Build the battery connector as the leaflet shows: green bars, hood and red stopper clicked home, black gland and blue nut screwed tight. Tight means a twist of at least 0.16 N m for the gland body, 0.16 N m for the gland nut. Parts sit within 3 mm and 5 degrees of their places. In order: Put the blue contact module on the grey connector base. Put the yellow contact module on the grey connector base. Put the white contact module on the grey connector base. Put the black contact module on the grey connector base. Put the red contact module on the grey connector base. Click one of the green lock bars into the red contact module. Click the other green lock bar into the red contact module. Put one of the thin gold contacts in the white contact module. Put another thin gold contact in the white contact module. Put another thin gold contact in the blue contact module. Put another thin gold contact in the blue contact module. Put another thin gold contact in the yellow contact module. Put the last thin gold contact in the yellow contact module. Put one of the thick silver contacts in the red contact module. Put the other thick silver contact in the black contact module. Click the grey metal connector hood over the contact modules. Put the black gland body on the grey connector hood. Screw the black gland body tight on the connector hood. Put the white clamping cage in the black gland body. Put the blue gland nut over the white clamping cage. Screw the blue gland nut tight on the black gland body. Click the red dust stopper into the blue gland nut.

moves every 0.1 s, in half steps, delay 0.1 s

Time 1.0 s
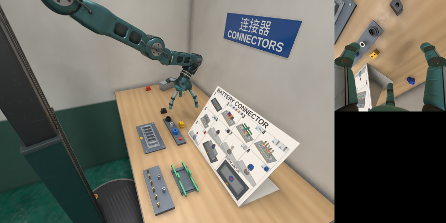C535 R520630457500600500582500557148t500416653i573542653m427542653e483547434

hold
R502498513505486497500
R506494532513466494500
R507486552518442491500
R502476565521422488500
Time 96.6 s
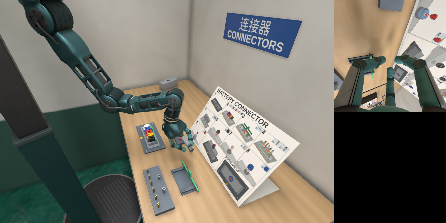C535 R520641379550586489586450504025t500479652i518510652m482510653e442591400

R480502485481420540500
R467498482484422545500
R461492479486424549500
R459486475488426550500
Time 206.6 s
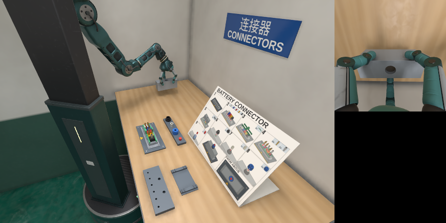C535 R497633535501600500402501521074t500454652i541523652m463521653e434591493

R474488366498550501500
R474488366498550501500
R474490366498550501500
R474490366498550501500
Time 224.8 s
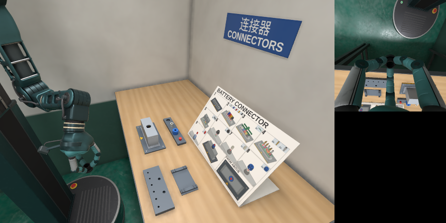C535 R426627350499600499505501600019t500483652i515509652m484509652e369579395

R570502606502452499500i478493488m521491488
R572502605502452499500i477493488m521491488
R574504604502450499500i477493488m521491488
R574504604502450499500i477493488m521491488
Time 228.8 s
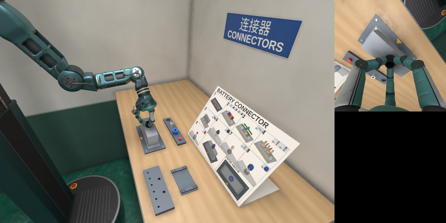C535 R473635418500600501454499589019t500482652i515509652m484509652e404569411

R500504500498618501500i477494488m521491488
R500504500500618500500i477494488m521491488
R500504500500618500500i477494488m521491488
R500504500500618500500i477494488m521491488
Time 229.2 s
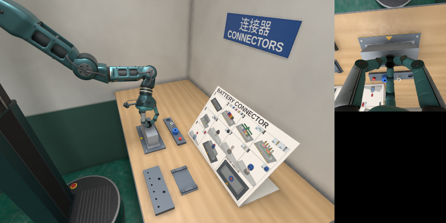C535 R473635418501600500535499594019t500482652i515509652m484509652e419558415

R499504498504616498500i477494488m521491488
R499504498503616496500i477494488m521491488
R499504498502618499500i477494488m521491488
R500504500501618502500i477494488m522491488
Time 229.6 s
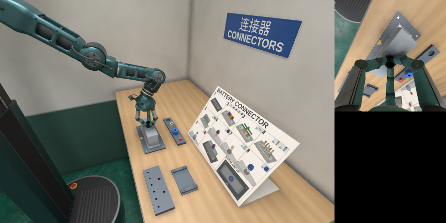C535 R473635418503600500593497537019t500482652i515509652m484509652e430549411

R500504500502618504500i477494488m522491487
R499504498502618504500i477494488m521491488
R499504498501618502500i477494488m521491488
R499504498501618502500i477494488m522491488
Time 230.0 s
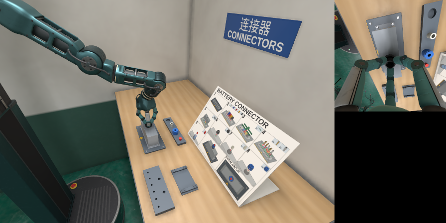C535 R473635418501600499589499455019t500482652i515509652m484509652e428552404

R497504499502618499500i477494488m521491488
R497504499502618499500i477494488m522491487
R497504499502616499500i477494488m522491488
R498504501500616500500i477494488m522491488
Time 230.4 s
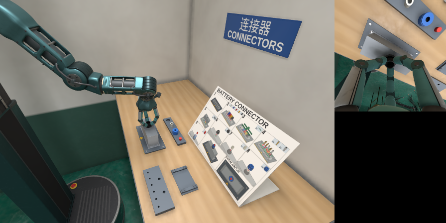C535 R473635418500600499526499403019t500482652i515509652m484509652e413565399

R498504501499618498500i477494488m521491488
R498504501499618498500i477494488m522491487
R498504501501614497500i477494488m522491487
R498504501501604497500i477494488m522491487
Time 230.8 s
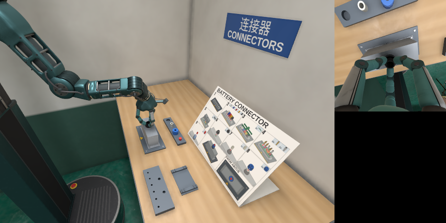C535 R473635418499600499446499416019t500482652i515509652m484509652e399573399

R498504501501578497500i477494488m521491488
R498504501499550498500i477494488m521491488
R499504503499524498500i477494488m521491488
Rt499512494i477494488m521491488
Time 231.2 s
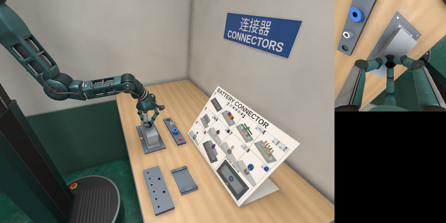C535 R473635418500600500409500459019t500482652i515509652m484509652e392575401

Rt499512494i477494488m521491488
Rt499512494i477494488m521491488
R501500502500500500500i477494488m521491488
Ri477494488m521491488
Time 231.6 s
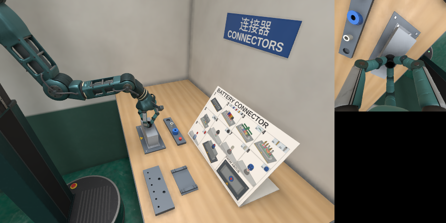C535 R473635418500600500407500462019t500482652i515509652m485509652e392575401

Ri477494488m523490487
Ri477494488m522491487
R500500500500500500500i477494488m521491488
Ri477494488m521491488
Ri477494488m522491487
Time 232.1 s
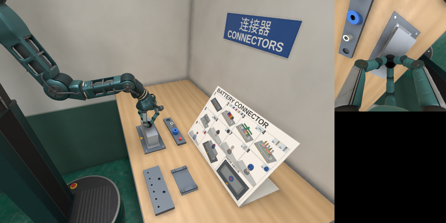C535 R473635418499600500407499462019t500482652i515509652m484509652e392575401

Ri477494488m522491487
Rt499510496i482493491m519492490
R501502502500498500500t500504498i492498496m508497496
R499504503500494500500t500499500i501500500m499500500
R499504503500482500500t500499500
R500504500502466499500t500498500i501501500m498501500
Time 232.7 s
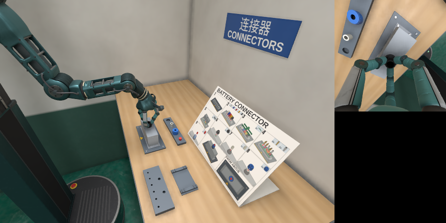C535 R473635418499600499408499461020t500481652i516509652m484509652e392575401

R500504500500438500500t500498500i502501500m498501500
R500504500500412500500t500497500i503502500m497502500
R500502500501394502500t500497500m497502500
R502500499501386502500t500497500
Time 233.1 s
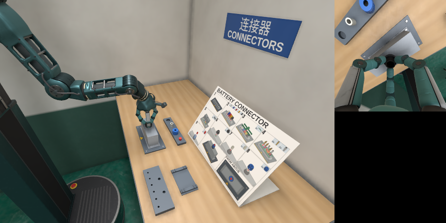C535 R473635418500600499432499427026t500479652i518511652m482510652e395574400

R504500500501380502500i501501500
R503500501503380501500t500500499
R503498501503380501500t500501500i499500500
R500498500500382500500i499500500
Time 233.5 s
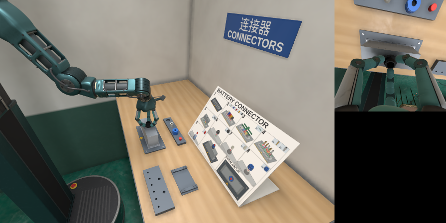C535 R473636418500600499509499400031t500476652i520512653m480512652e410567399

R500498500500380500500
R500500500500380500500
R501500502500382500500
R499500503498382496500i501500500
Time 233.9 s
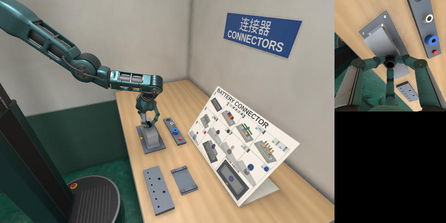C535 R473636418501600499581499442030t500477652i520511652m480512652e426555402

R498498501498380496500
R497500499499380498500
R498498501498382501500
R498502501495382504500
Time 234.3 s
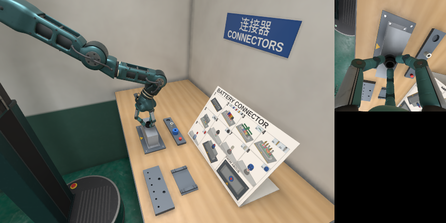C535 R474635418503600501597497523030t500477652i520512653m480512652e431548410

R501502502495380504500
R501500502497380504500
R497500499498382501500
R497500499498382501500
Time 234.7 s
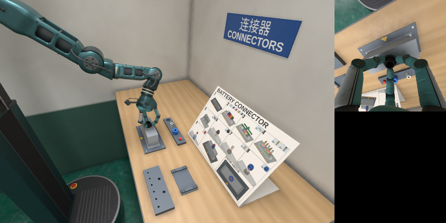C535 R474636418500600501546500589030t500477652i521512653m480512652e422555415

R497500499500382500500
R499500498500380500500
R497502499500380500500
R498502501500382500500
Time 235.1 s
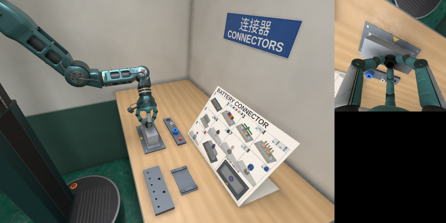C535 R473635418499600500463500593030t500477652i521512653m480512652e406568412

R498500501500384500500
R499500498502388499500
R501500497502402499500
R501500497501430497500
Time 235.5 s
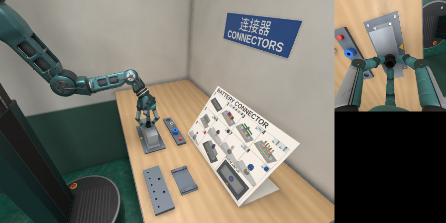C535 R473635418499600500406499535030t500477652i521512653m480512652e394574406

R502500499499458498500
R500502500500480500500
hold
hold
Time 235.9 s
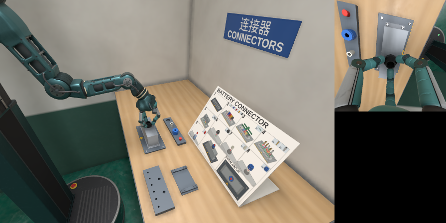C535 R473635418500600499400500499030t500477652i521512653m480512652e391575403

R499500498500504500500t500502500i498499500m501499500
R498498496500508500500t500505500i496497500m504498500
R497498499500520500500
R498500501500538500500t500505500i495497500m504498500
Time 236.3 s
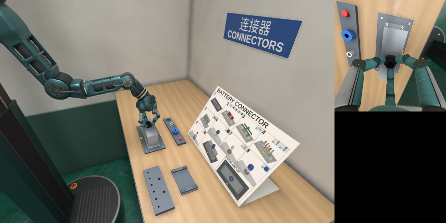C535 R473635418500600500400500501027t500479652i519511653m481511652e391575403

R498502501500568500500t500500499i495497500m499500500
R498502501498592501500t500502499i498499499m501499499
R500504500498608501500t500508497i491495495m509495496
R501504502500616500500t500514494i486492491m516491492
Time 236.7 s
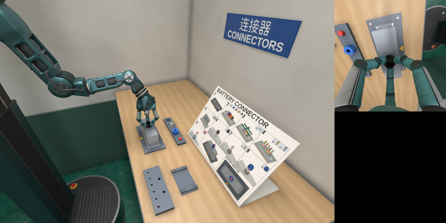C535 R473635418500600500410500544022t500480652i515509653m482510652e394574406

R501502502500620500500t500516493i482490489m519489490
R501502502500620500500
R500502500498620501500
R502502499499620503500
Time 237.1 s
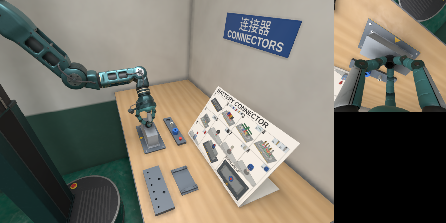C535 R473635418501600500473500596019t500482652i515509652m484509652e407567412

R502504499501620502500
R502502499500620500500
R499502498502620499500
R499502498505620497500
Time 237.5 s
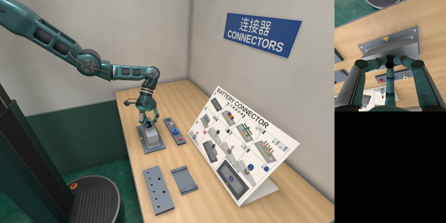C535 R473635418501600500555500583019t500482652i515509652m484509652e424554415

R499502498504620498500
R499502498502622499500
R499502498501622502500
R499502498502620504500
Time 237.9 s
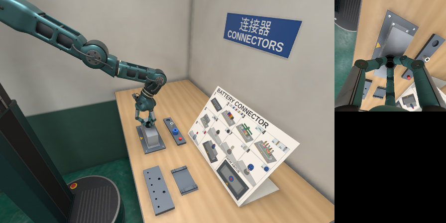C535 R473635418503600499599497513019t500483652i515509652m484509652e431547410

R499504498504620503500
R498504496503620501500
R498504496504620498500
R496504497502620499500
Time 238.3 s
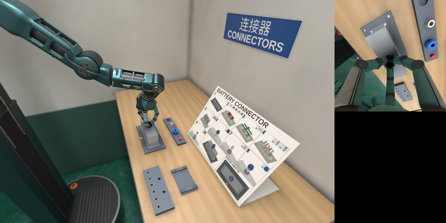C535 R473635418500600498574499433019t500483652i515509652m484509652e424556402

R497504499502622499500
R497504499502622499500
R497504499502620499500
R496504500501620497500
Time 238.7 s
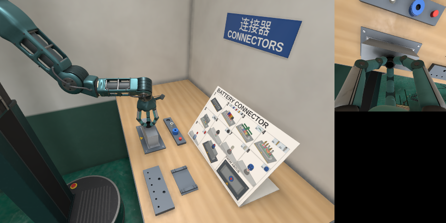C535 R473635418499600499498499400019t500483652i515509652m484509652e408568399

R496504500501618497500
R496504500501612497500t500513494m519489489
R498502501501592497500
R498502501499566498500
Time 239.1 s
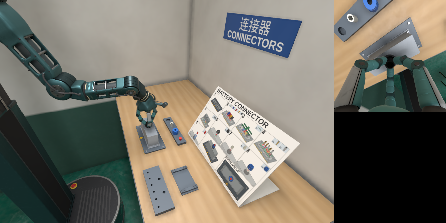C535 R473635418499600499424499435019t500483652i515509652m484509652e395574400

R498502501499538498500
R498502501499516498500
hold
hold
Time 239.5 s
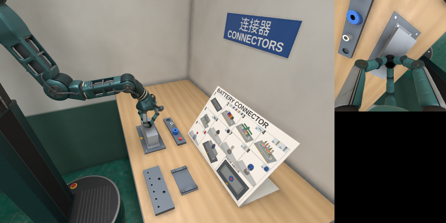C535 R473635418500600500407500462019t500482652i515509652m484509652e392575401

R498502501500498500500t500510496i487492493m514492493
R499502503500494500500t500503499i496498498m504498498
R499502503500480500500t500499500i501500500m499500500
R498502501500462500500t500499500i501501500m498501500
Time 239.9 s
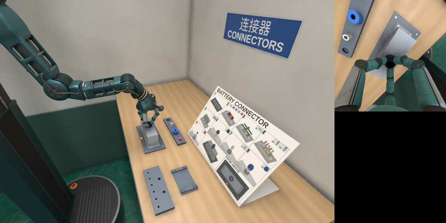C535 R473635418500600499409500459019t500482652i515509652m484509652e392575401

R498504501500432500500t500498500i502501500m498501500
R498504501500406500500t500498500i502501500m497502500
R500502500501390502500t500497499i503502500m497502500
R502500499501384502500
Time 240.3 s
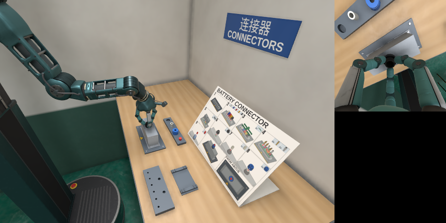C535 R473636418500600499442499419026t500479652i518510652m482511652e395574400

R503500501501380502500i502501500
R504500500501380502500
R504500500501382502500t500501500
R503498501501382502500
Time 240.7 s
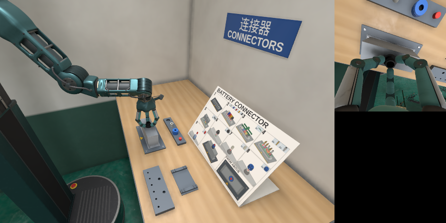C535 R473636418500600499523499403030t500477652i520512652m480512652e410567399

R501498502501380502500i499500500
R500498500500380500500
R499498503499382498500
R496500502498382496500t500499501i501500500
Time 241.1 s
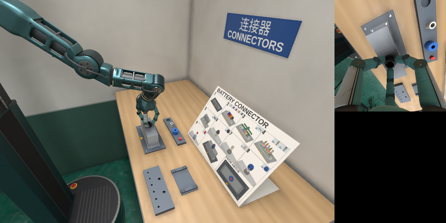C535 R473636418501600499589499454029t500478652i520511652m480512652e427554403

R496500502498380496500
R498500501500382500500
R501498502499382503500
R501500502498380505500
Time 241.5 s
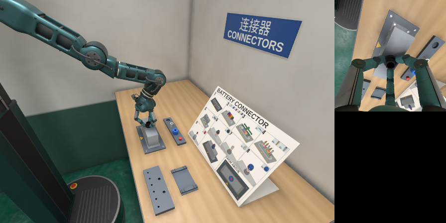C535 R473636418503600501593497537030t500477653i520512652m480512652e430548410

R498502501495380504500
R500500500496382502500
R497500499498382501500
R497500499500382500500
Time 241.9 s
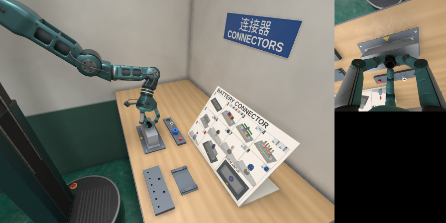C535 R473636418500600500533500594030t500477653i520512652m480512652e421556415

R497500499500380500500
R499500498500380500500
R500500500500380500500
R498502501500382500500
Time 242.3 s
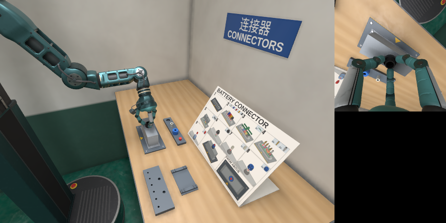C535 R473636418499600500449500586030t500477653i520512652m480512652e405568412

R497500499499386498500
R499500498502390499500
R501500497502408499500
R501500497501434497500
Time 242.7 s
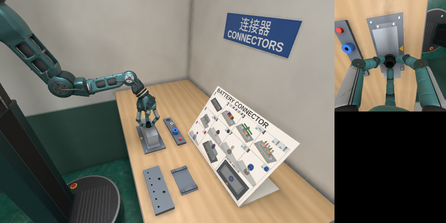C535 R473636418499600500403499523030t500477653i520512652m480512652e393574405

R502500499499462498500
hold
hold
hold
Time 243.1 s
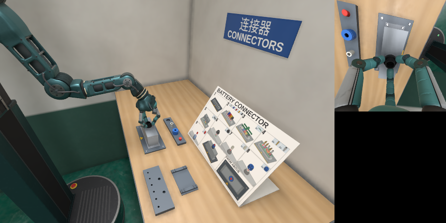C535 R473636418500600499400500499030t500477653i520512652m480512652e391575403

R500500500500502500500t500504500i497499500m502499500
R499500498500506500500t500505500i496498500m504498500
R500500500500520500500t500505500
R498500501500538500500t500501500i496498500m504498500
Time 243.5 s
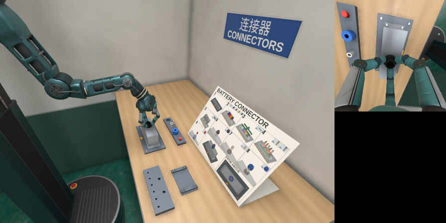C535 R473636418500600500400500503025t500480653i518510652m482511652e391575403

R498502501501568502500i496498500m499500500
R497502499501592502500t500505498i496498498m504498498
R498502501500608500500t500512495i489494494m510494494
R501504502498616501500t500516492i484491490m518490490
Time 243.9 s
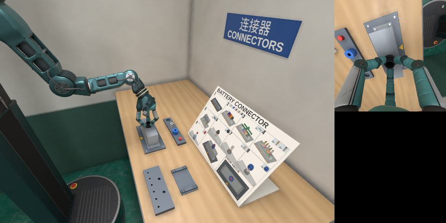C535 R473635418500600500415500553021t500481653i515509652m483510652e394574406

R501502502498620501500t500516492i484491490m518489490
R501502502500620500500
R503502501500620500500
R502502499500620500500
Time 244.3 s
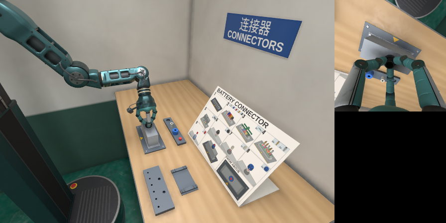C535 R473636418500600500484500599019t500482652i515509652m484509652e407567412

R502502499498620501500t500515493
R502502499500620500500
R499502498502620499500
R499502498505620496500
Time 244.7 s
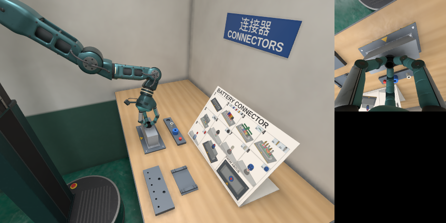C535 R473636418501600500564499577019t500482652i515509651m484509652e424554415

R498502496505620496500
R499502498504620498500
R499502498502620504500
R499502498503620505500
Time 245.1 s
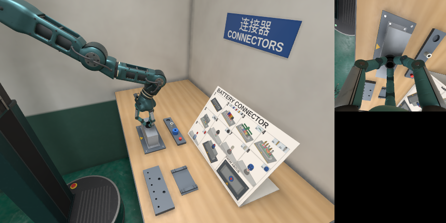C535 R473636418503600499600497502019t500483652i515509652m484509652e430548409

R499502498504622505500
R498502496503622501500
R496502497502620499500
R497502499502620499500
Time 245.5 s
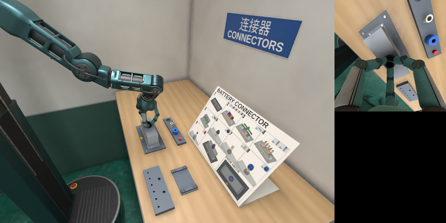C535 R474636418500600499567499426019t500483652i515509652m484509652e424556402

R497502499502620499500
R497502499502622499500
R496502500501622497500
R496502500501622497500
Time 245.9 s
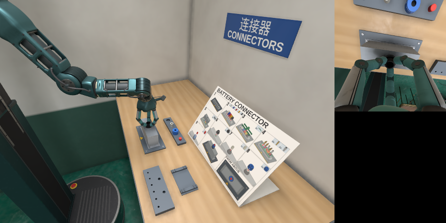C535 R473636418499600499487499401019t500483652i515509652m484509652e408568399

R496502500501616497500
R496502500501612497500
R496502502501594497500
R498502501501566497500
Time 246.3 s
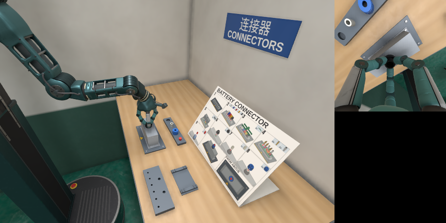C535 R473636418499600499419499441019t500483652i515509652m484509652e395574400

R498502501499538498500
R498502501499516498500
hold
hold
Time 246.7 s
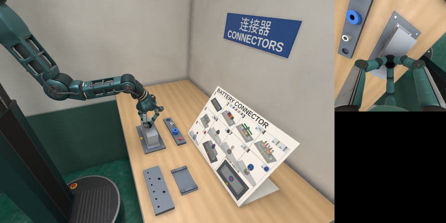C535 R473636418500600500407500462019t500483652i515509652m484509652e392575401

R499502503500498500500t500510495i488493493m512492493
R499502503500494500500t500503499i496498498m504498498
R499502503500480500500t500499500i501500500m499500500
R498502501500462500500t500499500i501501500m499501500
R498502501500432500500t500498500i502501500m498501500
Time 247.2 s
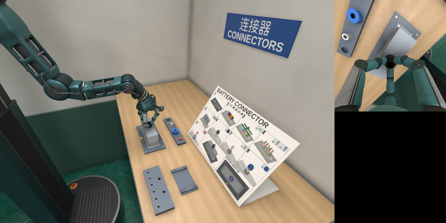C535 R473636418499600499410499457020t500481652i516509652m484509652e392575401

R498502501500406500500t500498500i503501500m498501500
R500502500502390499500t500498500i503502500m498501500
R502502499503386501500i502501500
R503500501501384502500
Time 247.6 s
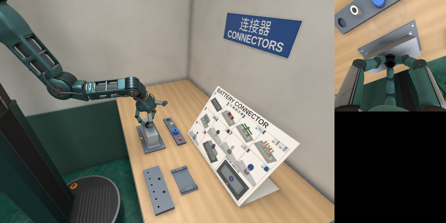C535 R473636418500600499451499413026t500478652i519511652m482510652e398573399

R503498501500384500500
R503500501500384500500t500500499
R502500499501384502500
R500498500501384502500
